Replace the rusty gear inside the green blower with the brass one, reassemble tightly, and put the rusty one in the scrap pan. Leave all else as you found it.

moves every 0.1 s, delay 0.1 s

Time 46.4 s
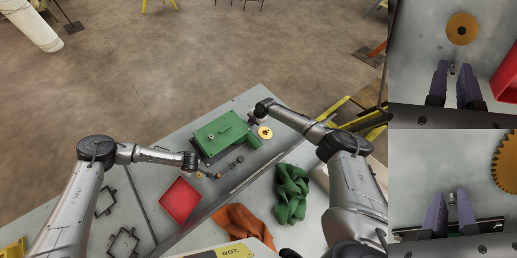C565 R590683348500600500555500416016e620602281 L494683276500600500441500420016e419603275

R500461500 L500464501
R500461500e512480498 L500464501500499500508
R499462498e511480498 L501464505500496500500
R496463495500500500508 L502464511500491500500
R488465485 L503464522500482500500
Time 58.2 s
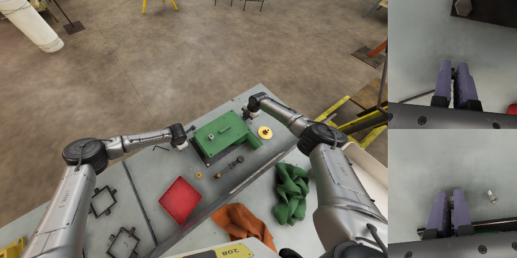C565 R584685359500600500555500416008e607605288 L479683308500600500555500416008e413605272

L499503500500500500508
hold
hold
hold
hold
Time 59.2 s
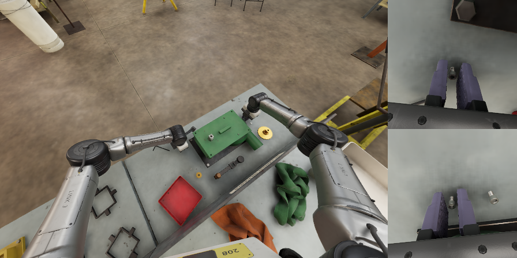C565 R584685359500600500555500416016e607605288 L479685308500600500555500416016e414606272

L500485500
L500474500
L500466500
L500461501
L500460501e491477505
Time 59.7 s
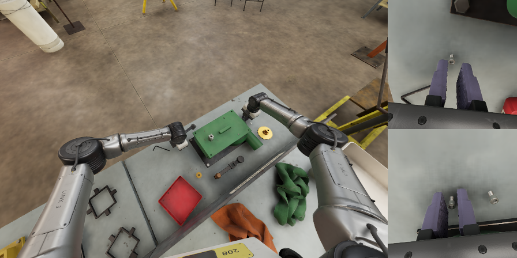C565 R584685359500600500555500416016e607605288 L479675308500600500555500416016e411601273

L500460500e492476505
L501460500e494477505
L501460500e494478504
L503461500500500500520e496479504
L514465503
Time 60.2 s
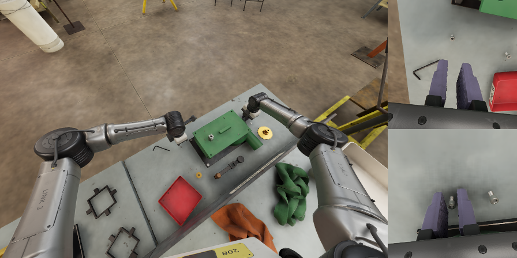C565 R584685359500600500555500416016e607605288 L479654308500600500555500416016e407589275

L527470505
R501500501 L541474508
L548477509
L552480510
L553483510e550491513
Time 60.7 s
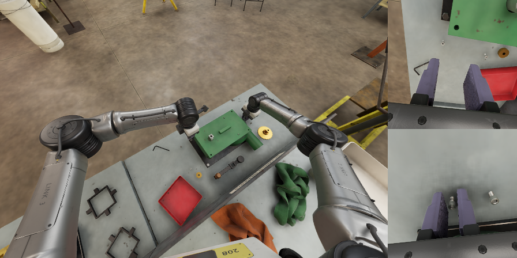C565 R584685359500600500555500416016e607605288 L494639311500600500555500416036e419583282

L554488510e552491510
L554493509
L554497510
L553501509
L541510507
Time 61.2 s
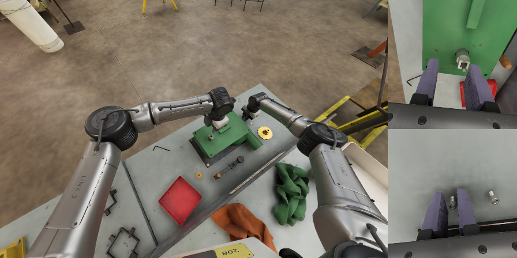C565 R583685359500600500555500416016e607605288 L522633316500600500555500416036e447580286

L527519505
L511522503
L503518501
L500511500
R500500500
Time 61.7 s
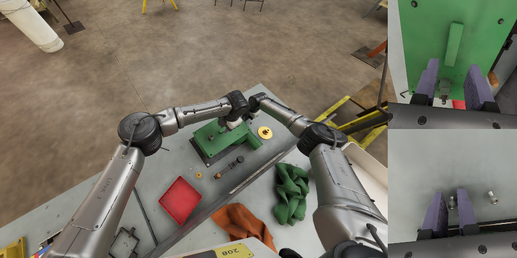C565 R584685359500600500555500416016e607605288 L535641319500600500555500416036e462585284

hold
hold
L499509501
L499519501
L500523500e503509497
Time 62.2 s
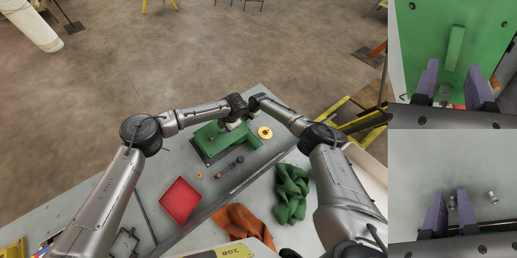C565 R583685359500600500555500416016e607605288 L535644319500600500555500416036e462586284

L500520500
L500515500
L500511500
hold
hold
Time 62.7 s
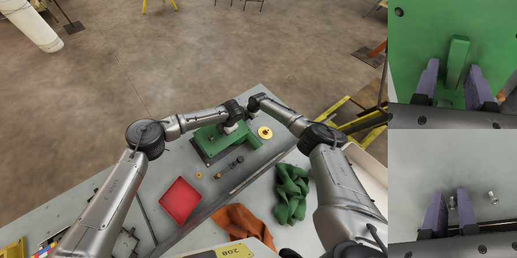C565 R584685359500600500555500416016e607605288 L535653319500600500555500416036e463590283

hold
L500500500500500500464
hold
hold
hold
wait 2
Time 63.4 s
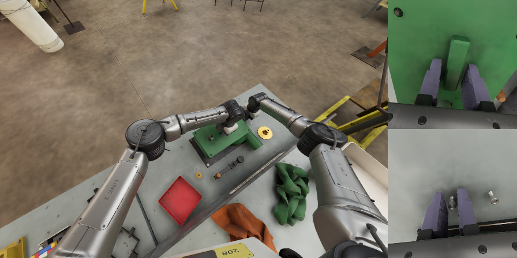C565 R584685359500600500555500416016e607605288 L535653319500600500555500416025e463591283

hold
hold
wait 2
R500494500 L500494500
R500486500 L500486500
R500474501 L501473500
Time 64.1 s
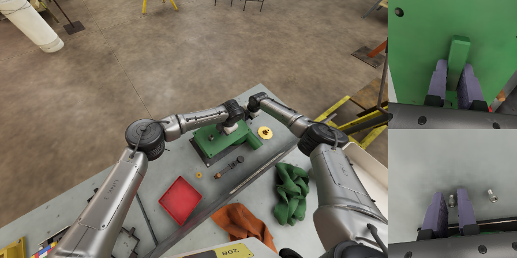C565 R583684359500600500555500416016e608605288 L535652319500600500555500417017e463590283

R501465501 L500463501
R501461501e515479500 L499458501
R500460500499500500520 L496459501
R494461496 L484469497e479482506
R487462491 L470481494e464489505
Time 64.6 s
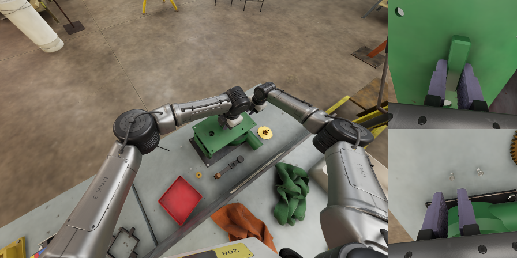C565 R583665359500600500555500416016e615596288 L534634319500600500555500416017e460582285

R477464483 L456491491e452493504
R469466477 L449496490e447497501
R464470473 L445499489e443499497
R462475471 L445499489e443500493
R459480469 L445499488e444498490
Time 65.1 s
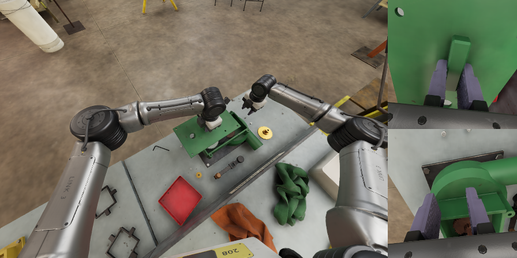C565 R569648348500600500555500417036e620589286 L510631313500600500555500416017e436579286

R457484468 L446499489e446497487
R456488467 L445499489e448497484
R456490467 L445499489e450499481
R455490467 L445500488e451498478
R455489467 L445502488e452497475
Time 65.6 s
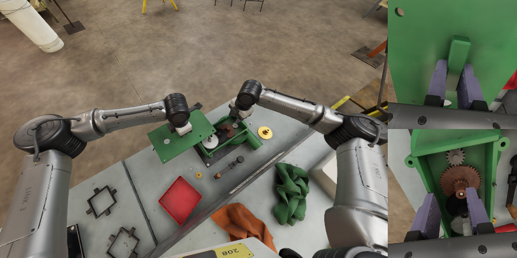C565 R548640331500600500555500416036e618588288 L482631307500600500555500416017e409578278

R455489467 L445503489e454499472
R456489467 L446504489e457499470
R459490469500499501500 L447505489e458498467
R463491472 L446505489e461499465
R473493480 L447505489e463499463
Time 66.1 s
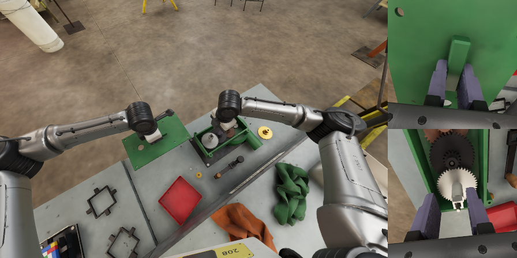C565 R526635313500600500556500417036e607590295 L454634300500600500555500416017e385578263

R483496488 L447505489e466497462
R492498495 L447505490e469496461
L447505489e471497459
R500500500 L446505488e474496459
L446505489e477496459
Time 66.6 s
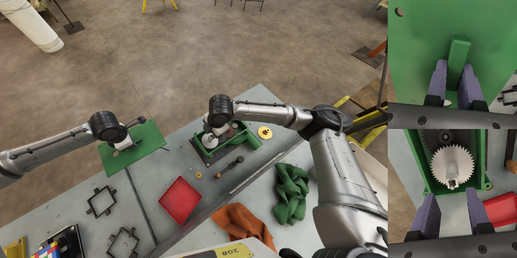C565 R519633308500600500556500417036e600591298 L426638294500600500555500416017e368577242

L446505489e481496461
L447505489e483496461
L451504490e487497466
L455503491e490496471
L468501494
